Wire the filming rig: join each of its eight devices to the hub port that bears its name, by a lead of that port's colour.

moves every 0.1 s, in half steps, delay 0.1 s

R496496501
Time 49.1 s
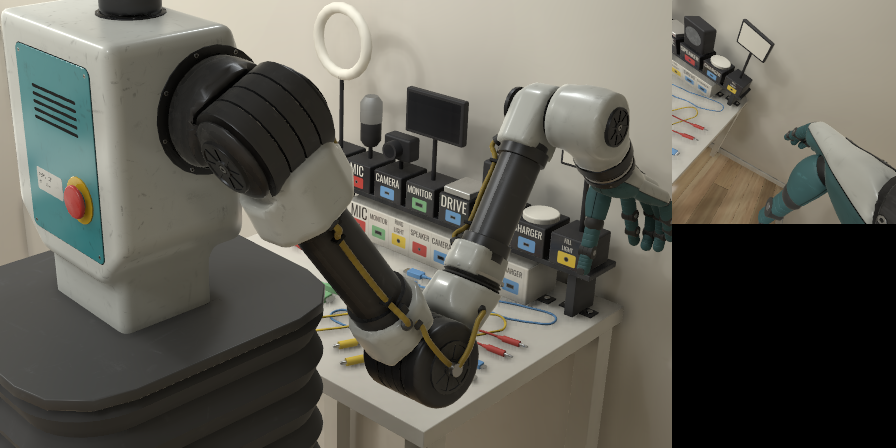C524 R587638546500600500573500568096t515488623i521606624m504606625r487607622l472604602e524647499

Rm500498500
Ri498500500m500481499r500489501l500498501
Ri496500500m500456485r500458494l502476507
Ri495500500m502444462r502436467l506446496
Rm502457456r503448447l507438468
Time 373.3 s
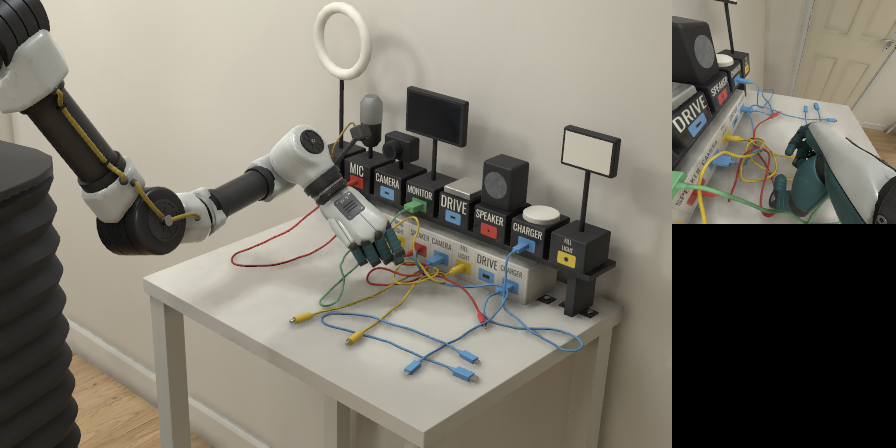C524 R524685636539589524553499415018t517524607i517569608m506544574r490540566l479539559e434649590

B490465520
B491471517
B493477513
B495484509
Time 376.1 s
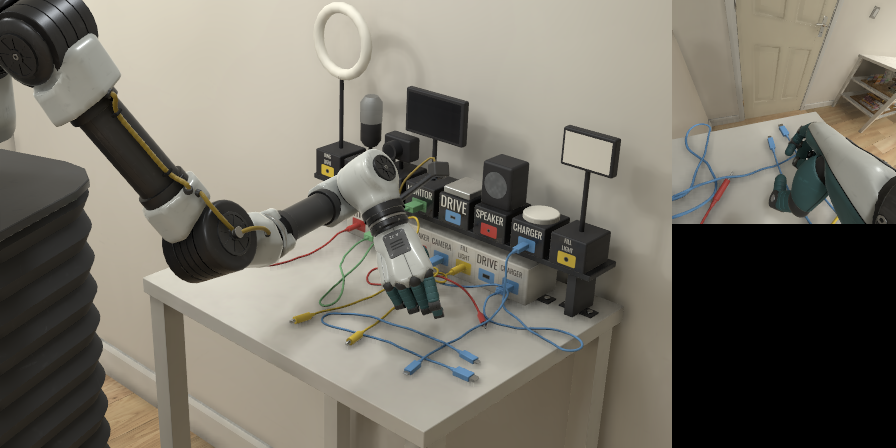C524 R540688596543590502503500400018t517524607i517569608m506544574r490540566l479539559e460645566

R509510433498532502500
R506512440500532502500
R505512446500528502500
R505510454500524500500
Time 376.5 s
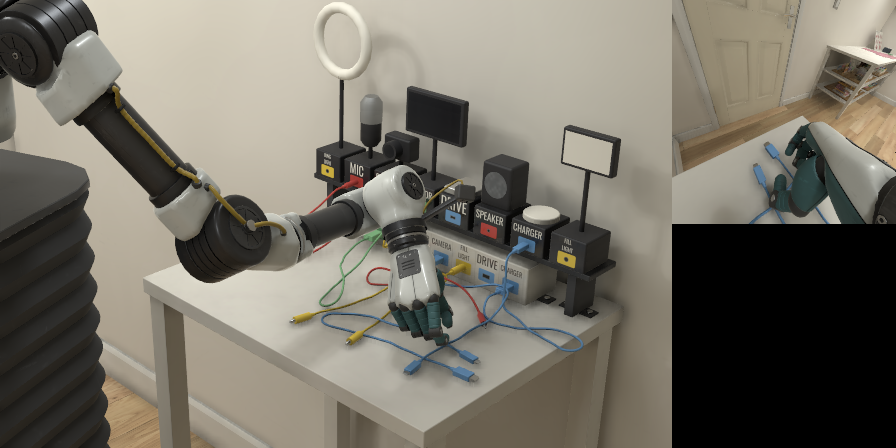C524 R542691581541591491479500402018t517524607i517569608m506544574r490540566l479539559e465642561

R503506467500518500500
R501502484
hold
hold
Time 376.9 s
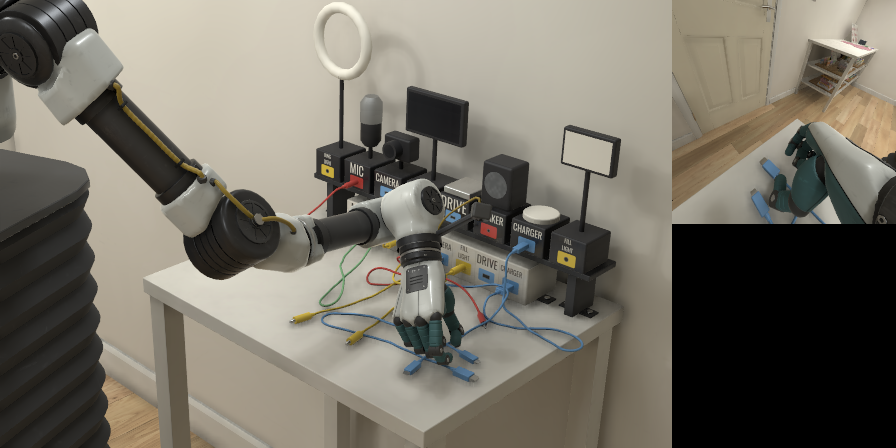C524 R543693574539591486466500406018t517524607i517569608m506544574r490540566l479539559e467640560

hold
R502502498500508500500t500502499i500498499
R507508496500516500500t500506498i501494498m500500498r500501498l500500499
R510512498500520500500t500502499i500497499m500500499r499500500l501500500
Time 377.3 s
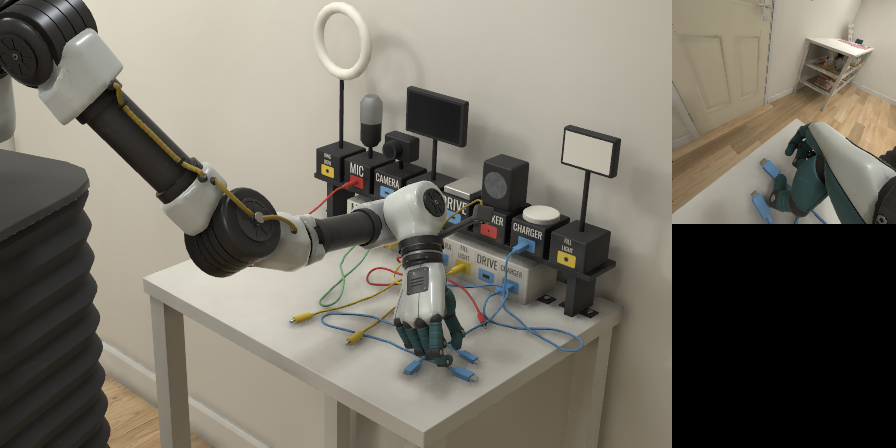C524 R544694573538591485463500407016t517525606i517569608m506544574r490540566l479539559e467639561

R510514498500520500500t500500501i500501501m499500500l500500501
R505518497500516500500t500498501m500500501r500500501
R502522498500508500500m500500501
R498522498
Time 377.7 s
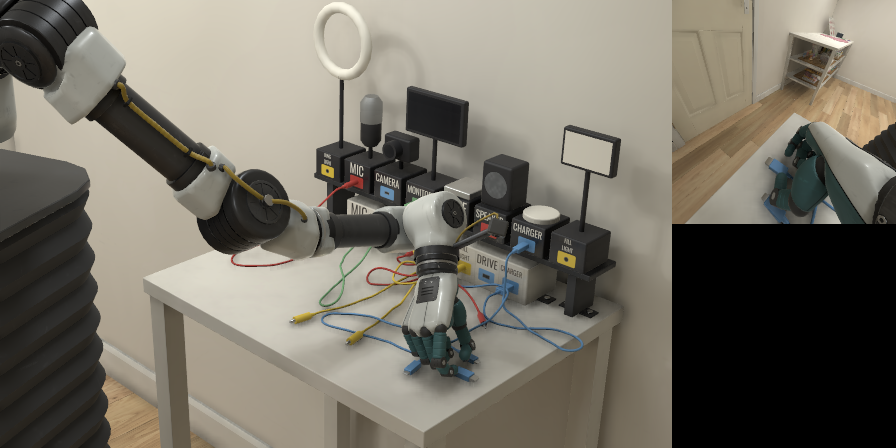C524 R546698572535591480451500413015t517526606i517568608m506544574r490540566l478539560e470637571

R496516499
R496510499500500500500
hold
Rt499499501
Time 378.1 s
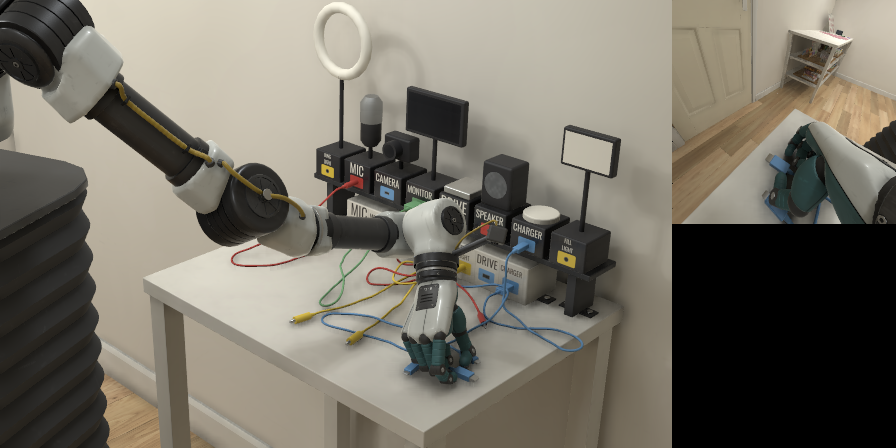C524 R546700573536591481451501413015t518526606i517568608m506544574r490540566l478539560e470636575

hold
hold
R497504496499500504500
R499502496499500506500
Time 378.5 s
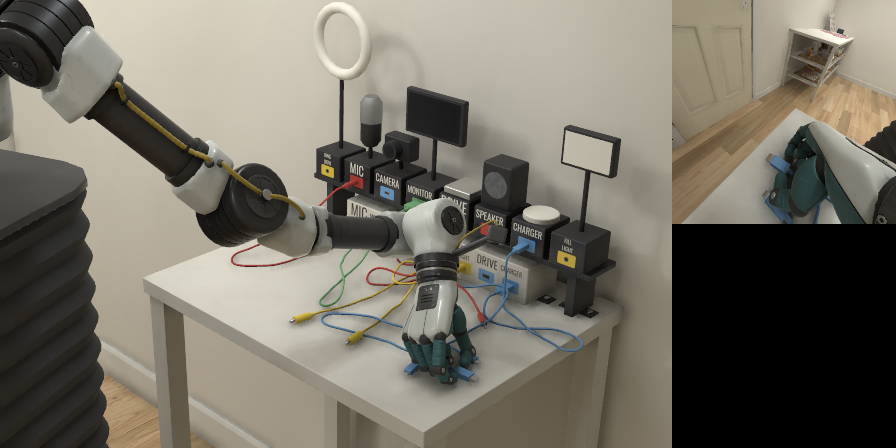C524 R546700573536591482451502413014t518527606i517568608m506544574r490540566l478539560e470636574

R501498496499498506500t499498502
R499496496501498506500
R497496496501498506500
R495496495499498506500
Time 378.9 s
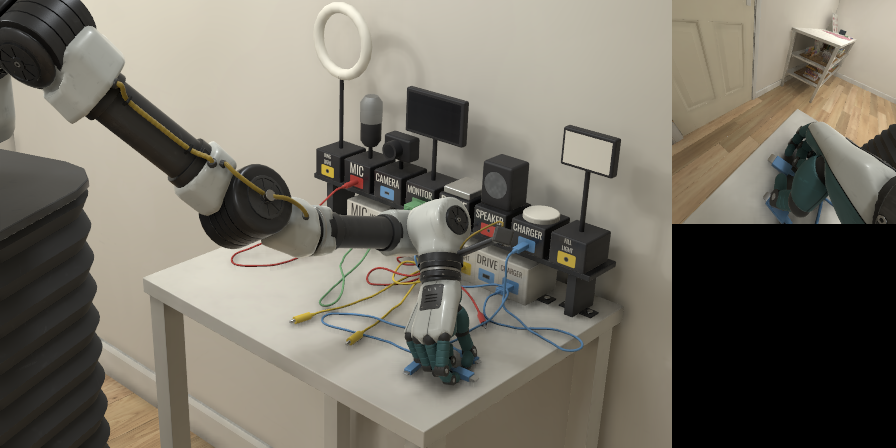C524 R547700572533593484453502412016t516525607i517568608m506544574r490540566l478539560e471636573

R493496495499498506500t500499500
R491496494501500506500t500500499
R493496493501500506500
R493496493501498506500t500501499
